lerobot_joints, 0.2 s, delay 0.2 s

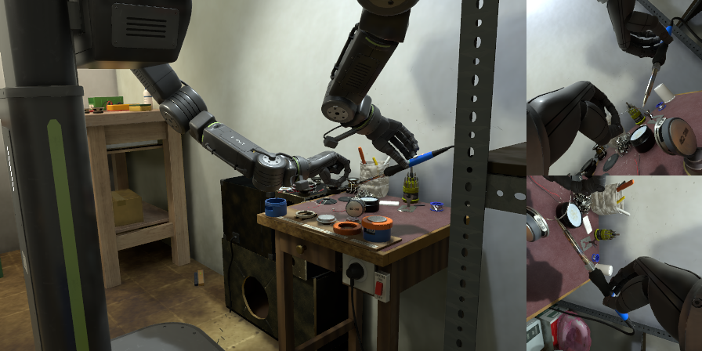R joints 77 53 -121 109 2 -64 60, 524 -293 705, 31 -60 -74, 89 45 1, 11, tips 12 27 105, 18 50 106, 4 50 106, -10 44 102, -24 45 92. L joints 34 -4 -93 59 -63 -64 117, 508 -145 652, 75 -19 -63, -62 12 -78, 0, tips 15 -33 90, 16 -42 92, 5 -37 56, -8 -35 50, -18 -34 45. Torso joints 621. Base. Camera -233 -819 858, 58 79 -19, 80 -60 -4
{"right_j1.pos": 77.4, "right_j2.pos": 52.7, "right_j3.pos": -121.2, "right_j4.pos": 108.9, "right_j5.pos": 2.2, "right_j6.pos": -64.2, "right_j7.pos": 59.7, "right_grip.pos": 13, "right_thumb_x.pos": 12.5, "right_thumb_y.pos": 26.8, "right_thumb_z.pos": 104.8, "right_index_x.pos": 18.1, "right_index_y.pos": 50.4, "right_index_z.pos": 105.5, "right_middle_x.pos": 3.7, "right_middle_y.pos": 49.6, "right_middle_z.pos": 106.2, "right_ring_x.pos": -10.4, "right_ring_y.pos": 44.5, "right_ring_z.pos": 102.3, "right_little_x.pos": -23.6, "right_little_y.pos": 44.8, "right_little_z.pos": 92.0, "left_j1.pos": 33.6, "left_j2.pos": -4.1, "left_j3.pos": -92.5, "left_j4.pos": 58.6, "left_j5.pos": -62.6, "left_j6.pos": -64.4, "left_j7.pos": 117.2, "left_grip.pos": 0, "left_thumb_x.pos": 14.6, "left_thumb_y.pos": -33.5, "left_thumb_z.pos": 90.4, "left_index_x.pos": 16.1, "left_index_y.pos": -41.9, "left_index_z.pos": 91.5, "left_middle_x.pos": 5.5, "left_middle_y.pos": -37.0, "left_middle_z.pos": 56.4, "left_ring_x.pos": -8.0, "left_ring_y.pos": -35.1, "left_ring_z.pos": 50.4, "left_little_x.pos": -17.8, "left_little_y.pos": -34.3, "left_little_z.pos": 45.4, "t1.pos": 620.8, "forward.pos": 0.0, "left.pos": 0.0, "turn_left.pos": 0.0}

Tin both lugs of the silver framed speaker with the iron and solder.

{"right_j1.pos": 75.6, "right_j2.pos": 52.1, "right_j3.pos": -121.2, "right_j4.pos": 107.1, "right_j5.pos": 0.5, "right_j6.pos": -63.5, "right_j7.pos": 61.0, "right_grip.pos": 0, "right_thumb_x.pos": 12.0, "right_thumb_y.pos": 45.5, "right_thumb_z.pos": 97.9, "right_index_x.pos": 17.3, "right_index_y.pos": 39.8, "right_index_z.pos": 101.7, "right_middle_x.pos": 3.9, "right_middle_y.pos": 42.4, "right_middle_z.pos": 103.1, "right_ring_x.pos": -10.2, "right_ring_y.pos": 43.2, "right_ring_z.pos": 101.9, "right_little_x.pos": -23.6, "right_little_y.pos": 44.7, "right_little_z.pos": 92.1, "left_j1.pos": 33.5, "left_j2.pos": -4.7, "left_j3.pos": -92.7, "left_j4.pos": 57.0, "left_j5.pos": -63.0, "left_j6.pos": -64.1, "left_j7.pos": 118.2, "left_grip.pos": 1, "left_thumb_x.pos": 14.8, "left_thumb_y.pos": -36.6, "left_thumb_z.pos": 88.5, "left_index_x.pos": 16.3, "left_index_y.pos": -38.9, "left_index_z.pos": 89.6, "left_middle_x.pos": 5.4, "left_middle_y.pos": -37.2, "left_middle_z.pos": 55.9, "left_ring_x.pos": -8.1, "left_ring_y.pos": -35.1, "left_ring_z.pos": 50.6, "left_little_x.pos": -17.6, "left_little_y.pos": -34.3, "left_little_z.pos": 45.4, "t1.pos": 620.8, "forward.pos": 0.2, "left.pos": 0.0, "turn_left.pos": 0.0}
